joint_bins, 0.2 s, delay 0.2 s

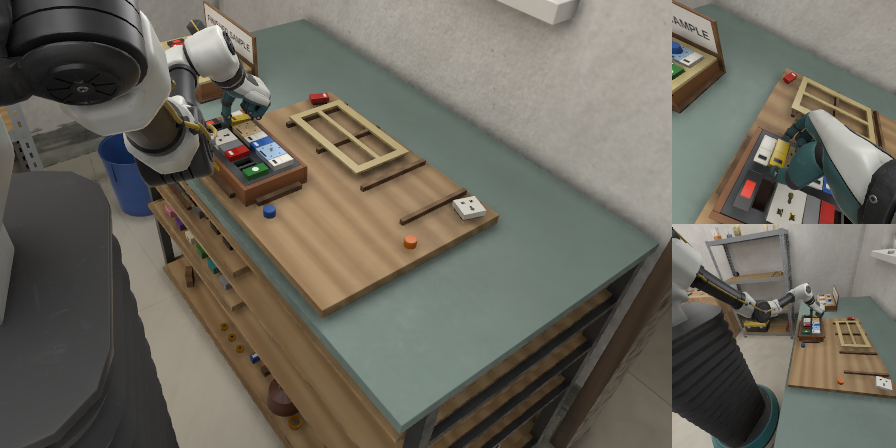R joints 33 10 56 -15 -65 77, 601 -379 86, 22 22 -95, 32 -94 -14, 25, tips 14 19 124, 16 73 125, 6 45 63, -10 43 56, -22 42 50. Torso joints 438. Base. Camera -459 -249 743, 70 -24 -67, -28 -96 4

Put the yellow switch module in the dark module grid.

128 128 128 128 128 128 85 128 125 128 128 132 128 128 128 128 128 128 128 128 128 128 128 128 128 128
